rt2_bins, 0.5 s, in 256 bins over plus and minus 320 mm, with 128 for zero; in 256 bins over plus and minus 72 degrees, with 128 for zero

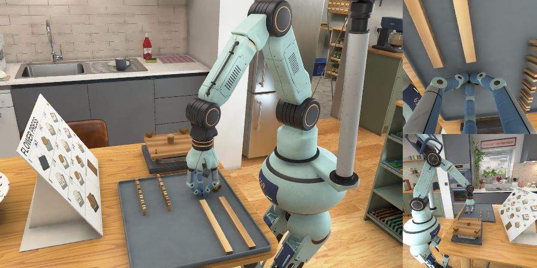R 388 167 971, -1 0 -100, 77 -64 0, 8, tips 0 -11 146, 8 4 146, -13 8 147. Base. Camera 654 996 1545, -28 -87 -40, -96 29 2

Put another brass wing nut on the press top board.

0 136 113 150 128 128 140 255 128 128 128 128 128 128 128 128 128 128 128 128
